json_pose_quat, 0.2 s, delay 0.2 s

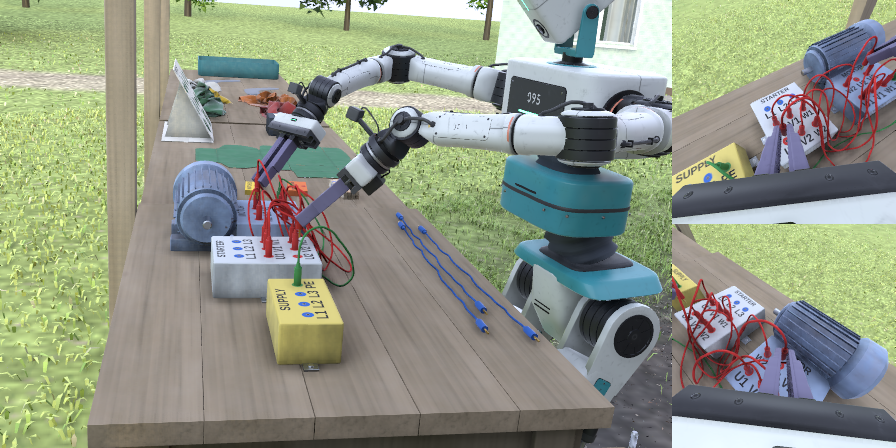R 661 -228 967, 62 32 -72, 45 -90 -1, 11. L 648 70 970, 59 -37 -72, -53 -85 0, 11. Base. Camera 1062 1375 1369, -33 -90 -29, -94 32 7
{"right": {"position": [0.661, -0.228, 0.967], "rotation": [0.090, -0.902, -0.211, -0.366], "gripper": 0.011}, "left": {"position": [0.648, 0.070, 0.970], "rotation": [0.104, 0.891, -0.257, 0.359], "gripper": 0.011}, "base": [0.000, 0.000, 0.000]}

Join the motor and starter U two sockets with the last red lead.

{"right": {"position": [0.660, -0.228, 0.943], "rotation": [0.089, -0.903, -0.212, -0.364], "gripper": 0.000}, "left": {"position": [0.648, 0.071, 0.942], "rotation": [0.103, 0.891, -0.258, 0.360], "gripper": 0.000}}
